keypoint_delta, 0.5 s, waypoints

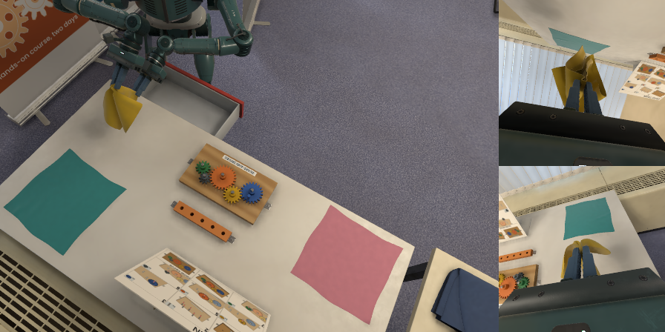R -402 880 711, -40 59 -70, -87 1 50, 6. L -365 975 757, -47 31 -82, 87 0 -50, 10. Base. Camera 1955, 5 90 43, 100 -6 0

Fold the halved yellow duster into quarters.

R500500500497500502505500497 L500500499497501503504501498 B500500500
